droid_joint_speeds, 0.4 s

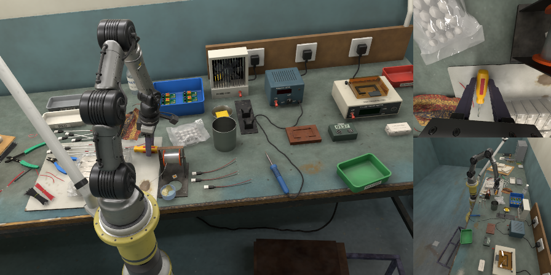R joints -33 20 33 109 29 21 -119, 267 221 19, -10 14 -99, -83 -56 0, 29. Camera -267 -601 942, 52 52 -68, 65 -75 -7

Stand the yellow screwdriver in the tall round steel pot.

[0.00, -0.03, -0.04, 0.03, -0.05, 0.04, 0.06, 1.00]
